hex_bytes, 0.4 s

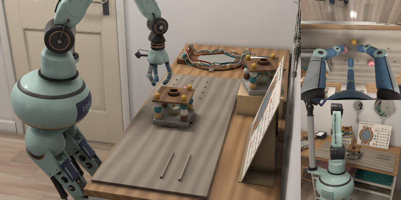R 11 767 1861, -1 100 -1, 72 1 70, 37, tips 0 -27 146, 23 14 146, -23 13 146. Base. Camera 1640, -1 42 91, 100 3 0

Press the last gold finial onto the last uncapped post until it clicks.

83683D8F98117ED822BCD800800800800800800800800800800800800
